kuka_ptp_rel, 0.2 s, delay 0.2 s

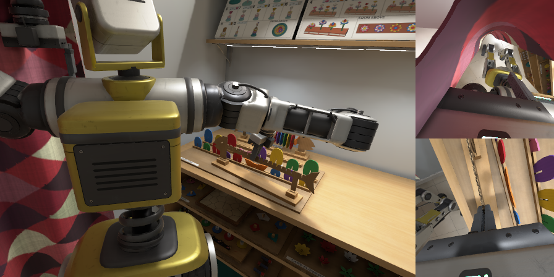R joints 114 112 -124 124 -99 71 -20, 294 -420 117, 22 15 -96, 55 -84 0, 3. L joints 17 133 36 131 157 -94 52, 186 212 433, 0 0 -100, 0 -100 0, 110. Torso joints 442. Base. Camera -441 -54 520, 90 -21 -38, -21 -98 3

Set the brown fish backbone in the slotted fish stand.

R: PTP_REL {A1 -0.61, A2 -0.47, A3 -1.30, A4 -0.45, A5 -0.67, A6 -1.81, A7 0.11}
R: GRIP(0.0)
